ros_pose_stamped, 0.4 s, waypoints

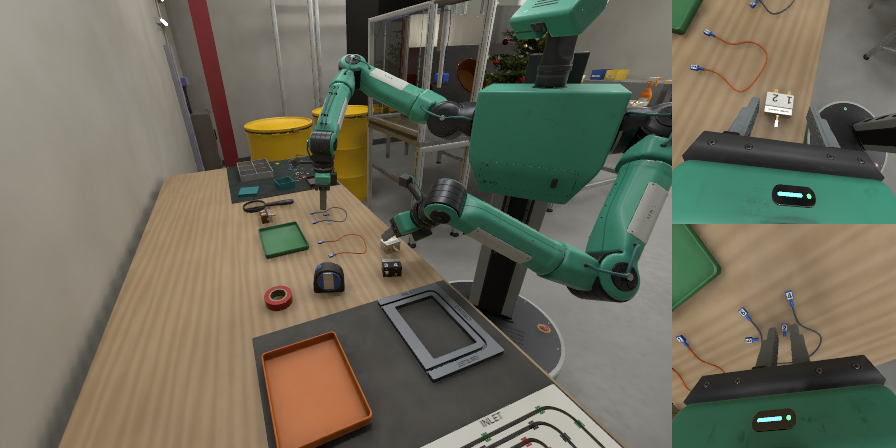R 365 -556 41, 4 -4 -100, -84 -55 -1, 17. L 452 -248 63, -35 -60 -72, -86 51 -1, 66. Camera 1108 10 479, -72 -50 -48, -55 83 -4
right_pose: {position: {x: 0.3647, y: -0.5559, z: 0.0413}, orientation: {x: 0.879, y: -0.475, z: 0.028, w: 0.009}}
right_gripper: {position: 0.0171}
left_pose: {position: {x: 0.4520, y: -0.2483, z: 0.0633}, orientation: {x: 0.459, y: -0.804, z: 0.190, w: 0.326}}
left_gripper: {position: 0.0662}

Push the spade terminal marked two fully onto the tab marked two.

right_pose: {position: {x: 0.3590, y: -0.5458, z: 0.0087}, orientation: {x: 0.836, y: -0.548, z: 0.026, w: 0.011}}
left_pose: {position: {x: 0.4502, y: -0.2629, z: 0.0326}, orientation: {x: 0.459, y: -0.804, z: 0.190, w: 0.326}}
left_gripper: {position: 0.0582}
